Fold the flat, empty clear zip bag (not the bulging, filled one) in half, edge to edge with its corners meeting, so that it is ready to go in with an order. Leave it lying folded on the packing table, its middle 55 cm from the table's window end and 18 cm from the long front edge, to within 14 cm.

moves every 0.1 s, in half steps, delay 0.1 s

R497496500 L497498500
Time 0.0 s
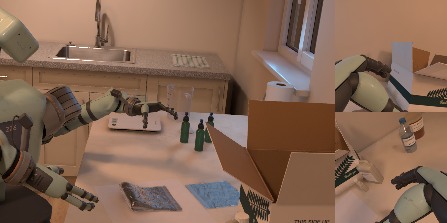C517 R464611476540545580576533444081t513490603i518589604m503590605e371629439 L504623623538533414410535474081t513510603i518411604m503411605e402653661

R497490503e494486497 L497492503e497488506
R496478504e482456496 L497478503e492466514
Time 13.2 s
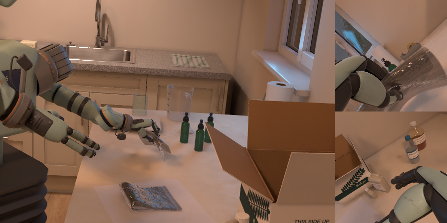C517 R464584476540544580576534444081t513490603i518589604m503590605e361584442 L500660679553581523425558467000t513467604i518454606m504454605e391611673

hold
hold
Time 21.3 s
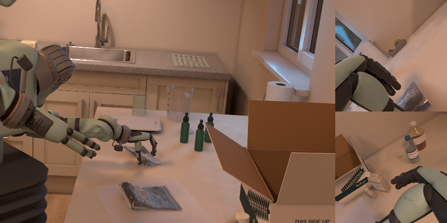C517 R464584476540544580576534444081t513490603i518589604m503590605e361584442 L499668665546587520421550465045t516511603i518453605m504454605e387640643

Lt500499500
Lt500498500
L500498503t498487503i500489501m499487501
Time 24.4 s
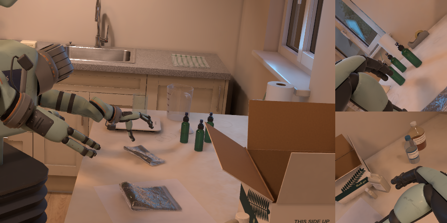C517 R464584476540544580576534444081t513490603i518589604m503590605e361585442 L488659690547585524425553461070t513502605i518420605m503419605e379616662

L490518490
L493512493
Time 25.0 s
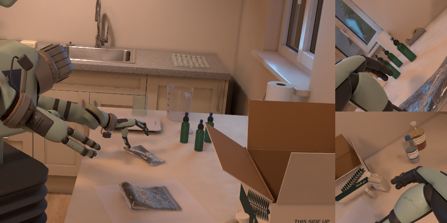C517 R464584476540544580576534444081t513490603i518589604m503590605e361585442 L484665688547585525425553461070t513502604i518420605m503419605e376621656

L489510492
L491510492
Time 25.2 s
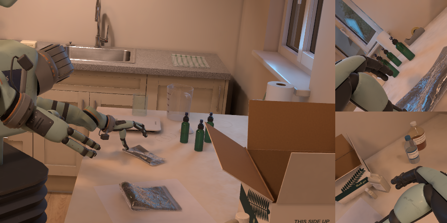C517 R464584476540544580576534444081t513490603i518589604m503590605e361585442 L483666687547585525425553460070t513502604i518420605m503419605e375622654

L491512495
L493512496
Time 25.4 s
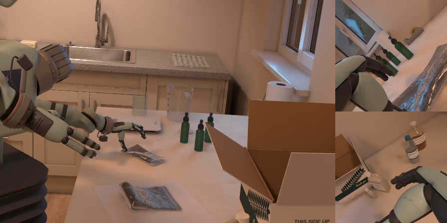C517 R464584476540544580576534444081t513490603i518589604m503590605e361585442 L482667686547585525425553461070t513502605i518420605m503419605e375623652

hold
hold
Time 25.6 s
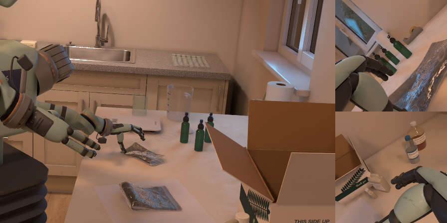C517 R464584476540544580576534444081t513490603i518589604m503590605e361584442 L481669685547585525425553461068t512500605i518420605m503419605e374624651

Lt501503500
Lt501504499
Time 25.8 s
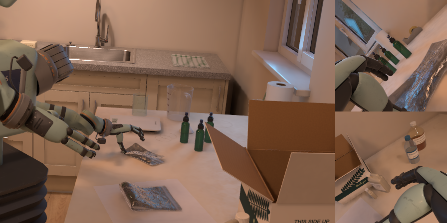C517 R464584476540544580576534444081t513490603i518589604m503590605e361585442 L481669685547585525425553461067t512499605i518420605m503419605e374624651

Lt501505499
hold
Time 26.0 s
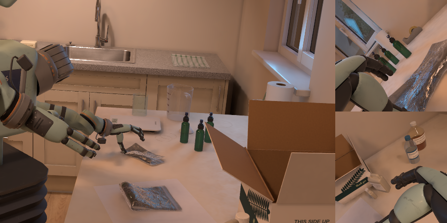C517 R464584476540544580576534444081t513490603i518589604m503590605e361585442 L481669685547585525425553461067t512499605i518420605m503419605e374623651

Lt501506499
hold
Lt501507499
L500494500
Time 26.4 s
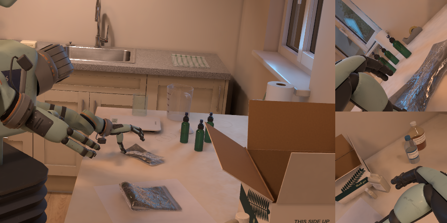C517 R464584476540544580576534444081t513490603i518589604m503590605e361585442 L481669685547585525425553461068t512500604i518420605m503419605e374623651

L500486500
L500474500t501505500
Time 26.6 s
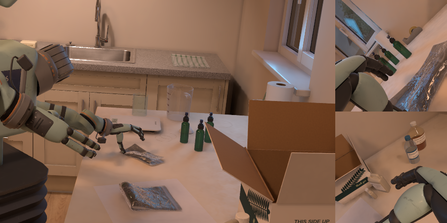C517 R464584476540544580576534444081t513490603i518589604m503590605e361585442 L481668685547585524425553461072t513504604i518420605m503419605e374623651

L501462499t500499501
L505456489t500496501
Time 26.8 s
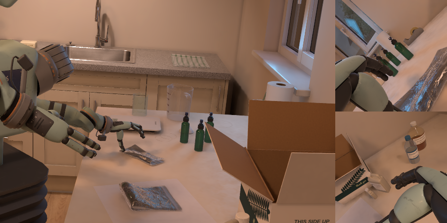C517 R464584476540544580576534444081t513490603i518589604m503590605e361585442 L481665685547585525425553460075t513507604i518420605m503419605e374622652

L514456477e502476521
L528458463501504499500e512488522
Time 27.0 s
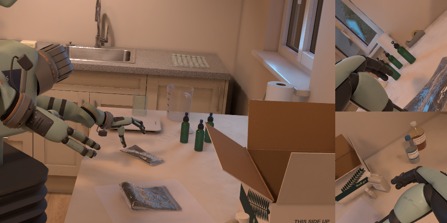C517 R464584476540544580576534444081t513490603i518589604m503590605e361585442 L482660683547585525425553460072t513504605i518420605m503419605e373619654

L539460448501506499500
L545462438501506499500
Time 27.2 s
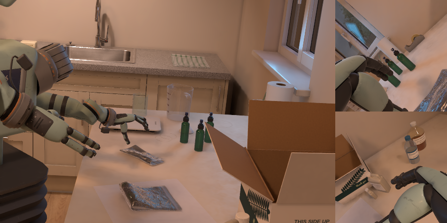C517 R464584476540544580576534444081t513490603i518589604m503590605e361584442 L486656678548584524425554462070t513502605i518420605m503419605e374617657

L550462434501506499500
L551462430500506497500
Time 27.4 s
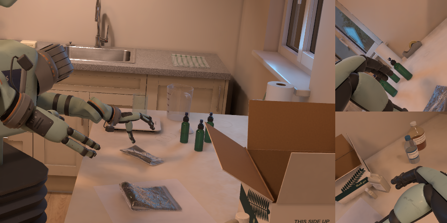C517 R464584476540544580576534444081t513490603i518589604m503590605e361584442 L491652671549584524424554464070t513502605i518420605m503419605e377619658

L550462431500506497500e556530517
L547464437500506497500e560528519
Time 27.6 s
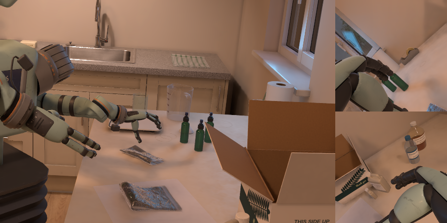C517 R464584476540544580576534444081t513490603i518589604m503590605e361584442 L497648663550584523424555465070t513502605i518420605m503419605e383623660

L541468443500506497500
L530476457501506499500
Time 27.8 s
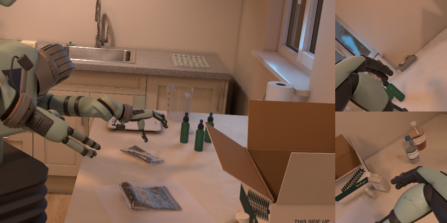C517 R464584476540544580576534444081t513490603i518589604m503590605e361584442 L502645657551583522424556467070t513502605i518420605m503419605e390626662

L521482473
L510490487
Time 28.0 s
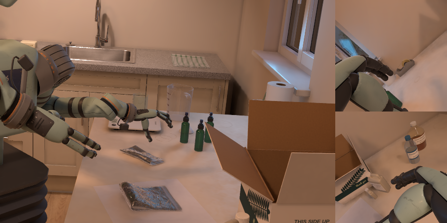C517 R464584476540544580576534444081t513490603i518589604m503590605e361584442 L505642652552583521423556469070t513502605i518420605m503419605e395629663

hold
L497496500
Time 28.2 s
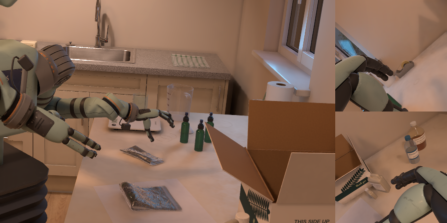C517 R464584476540544580576534444081t513490603i518589604m503590605e361584442 L506642651552583521423556469070t513502605i518420605m503419605e397630663

hold
hold
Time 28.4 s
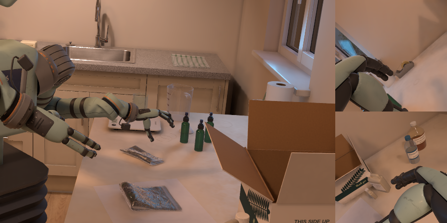C517 R464584476540544580576534444081t513490603i518589604m503590605e361584442 L506642651552583521423556469070t513502605i518420605m503419605e397631663

hold
hold
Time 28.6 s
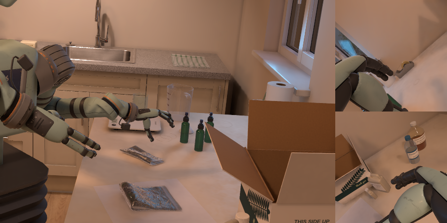C517 R464584476540544580576534444081t513490603i518589604m503590605e361584442 L506642651552583521423556469070t513502605i518420605m503419605e397631663

hold
hold
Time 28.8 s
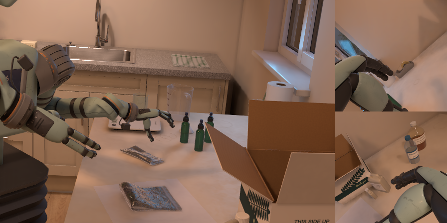C517 R464584476540544580576534444081t513490603i518589604m503590605e361584442 L506642651552583521423556469070t513502605i518420605m503419605e397630663

hold
hold
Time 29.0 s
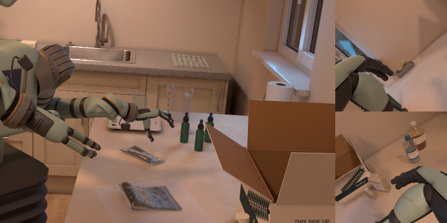C517 R464584476540544580576534444081t513490603i518589604m503590605e361584442 L506642651552583521423556469070t513502605i518420605m503419605e397630663

done
